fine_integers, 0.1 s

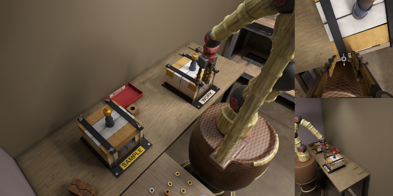R 318 -119 182, 1 1 -100, -20 -98 -1, 47. Base. Camera -110 685 981, 50 -45 -74, -67 -74 0
31801,-11904,18193,-31200,3154,-79,4662,0,0,0

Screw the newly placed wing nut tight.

31792,-11893,18225,-31217,3016,-68,4741,3,-4,-3
